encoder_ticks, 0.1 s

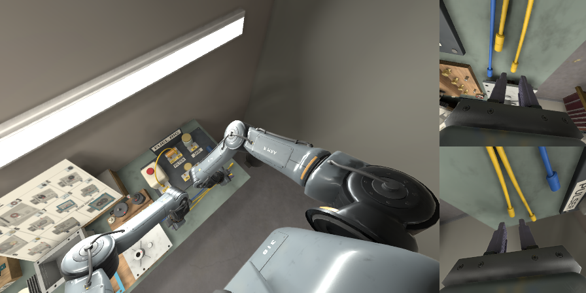R joints 62 5 -130 71 -81 -17 -88, 323 -230 40, -12 -59 -80, 98 -19 0, 28. L joints 61 8 -123 77 -79 -27 -98, 333 182 41, 1 48 -88, -100 2 0, 28. Torso joints 671. Base. Camera 205 -40 919, 31 -27 -91, -67 -75 0
2758,2106,572,2857,1128,1859,1044,28,2746,2135,651,2928,1152,1736,933,28,671,0,0,2048

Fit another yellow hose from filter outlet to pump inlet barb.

2751,2103,569,2845,1135,1859,1038,28,2739,2133,647,2917,1162,1734,926,28,671,0,0,2048
